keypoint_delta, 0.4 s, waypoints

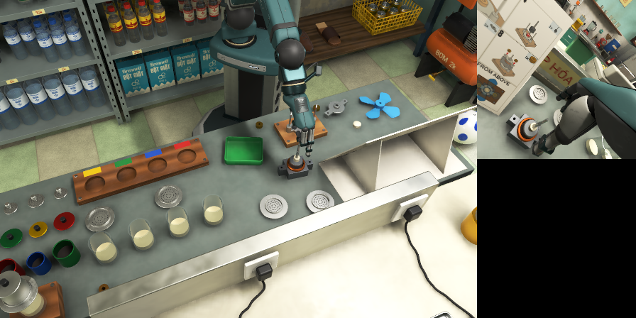R 174 835 728, 0 100 0, 24 0 -97, 63, tips 15 -5 125, 18 100 126, 5 47 94. Base. Camera 1784, 0 79 62, 100 0 0

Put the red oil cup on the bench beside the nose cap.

R500500500498500508502500492t500493498i497506498m502497480
